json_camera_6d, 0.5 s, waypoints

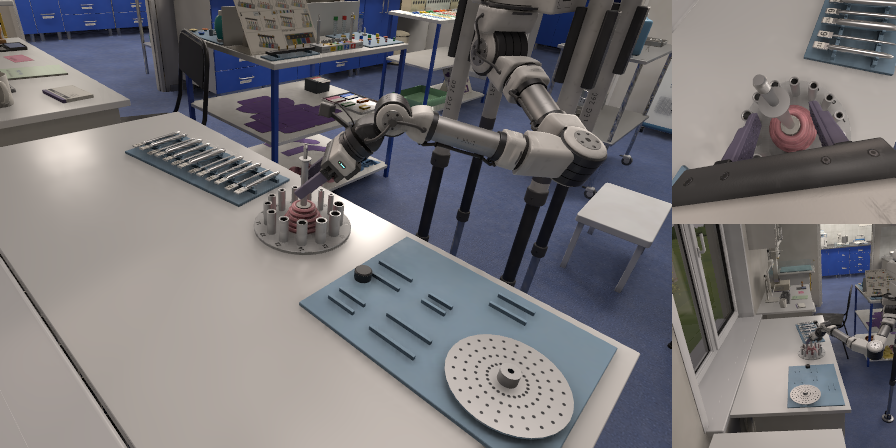R -63 -81 915, -75 53 41, 9 -52 85, 63. Base. Camera 529, 7 -84 -53
{"arm": {"position": [-0.063, -0.081, 0.915], "rotation": [-0.660, -0.670, -0.339, 0.095, -0.522, 0.848], "gripper": 0.063}, "base": [0.000, 0.000, 0.000]}

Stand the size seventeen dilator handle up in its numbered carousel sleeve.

{"arm": {"position": [-0.055, -0.120, 0.891], "rotation": [-0.660, -0.670, -0.339, 0.095, -0.523, 0.847], "gripper": 0.063}, "base": [0.000, 0.000, 0.000]}
